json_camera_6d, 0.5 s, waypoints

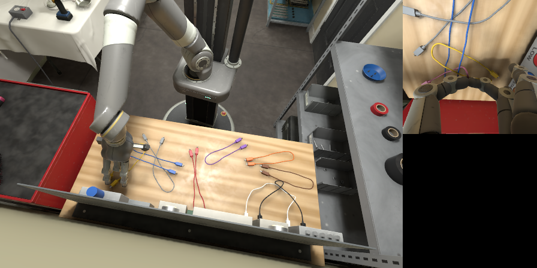R -304 96 775, -21 47 86, -11 86 -49, 0, tips 0 -14 159, 30 93 177, 0 4 161, -30 94 177. Base. Camera 1666, 3 -46 -89
{"arm": {"position": [-0.304, 0.096, 0.775], "rotation": [0.972, 0.194, 0.130, -0.106, 0.864, -0.493], "gripper": 0.000, "thumb": [0.000, -0.014, 0.159], "index": [0.030, 0.093, 0.177], "middle": [0.000, 0.004, 0.161], "ring": [-0.030, 0.094, 0.177]}, "base": [0.000, 0.000, 0.000]}

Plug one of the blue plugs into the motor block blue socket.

{"arm": {"position": [-0.304, 0.086, 0.760], "rotation": [0.974, 0.178, 0.138, -0.089, 0.866, -0.493], "gripper": 0.000, "thumb": [0.000, -0.002, 0.151], "index": [0.030, 0.094, 0.177], "middle": [0.000, -0.014, 0.149], "ring": [-0.030, 0.094, 0.177]}, "base": [0.000, 0.000, 0.000]}
